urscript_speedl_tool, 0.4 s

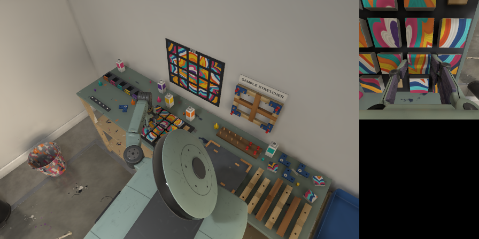R -234 1129 900, 0 100 0, -64 0 -77, 53. Base. Camera 1162, -3 77 64, 100 4 0

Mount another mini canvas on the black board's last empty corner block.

speedl(in_tool([0.002, -0.001, -0.024, 0.00, 0.00, 0.00]), a=5)
rq_move(145)
set_base([0.000, 0.000, 0.000])
